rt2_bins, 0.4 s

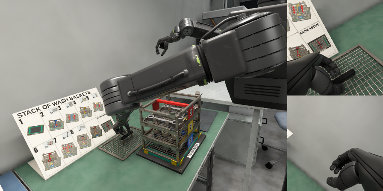R 564 -279 431, 37 0 -93, 93 0 37, 15, tips 13 26 105, 20 53 105, 5 53 105, -8 34 56, -18 33 50. L 598 43 51, -17 -28 -95, -98 0 17, 26, tips 13 -20 104, 20 -58 106, 5 -59 105, -8 -34 56, -18 -33 50. Base. Camera 44 579 502, 59 -75 -31, -80 -59 -8

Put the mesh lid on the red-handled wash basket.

0 128 128 128 128 128 128 208 128 128 128 128 128 128 128 128 128 128 128 128 128 128 128 128 128 124 128 128 128 172 128 128 128 128 128 128 128 128 128 128 128 128 128 128 128 128 128 128
